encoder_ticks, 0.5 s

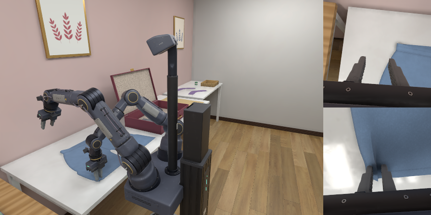R joints -51 65 6 82 -22 52 71, 335 205 795, 0 0 -100, 0 -100 0, 16. L joints -13 34 -12 61 -16 57 4, 670 241 1061, 50 0 -87, 0 -100 0, 44. Torso joints 444. Base. Camera -432 832 1501, 47 -83 -31, -87 -48 -2
1465,2785,2113,2986,1801,2635,2855,16,1905,2436,1914,2737,1871,2696,2096,44,444,0,0,2048

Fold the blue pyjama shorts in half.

1468,2781,2112,2999,1800,2626,2854,6,1905,2436,1914,2736,1871,2696,2096,44,443,0,0,2048
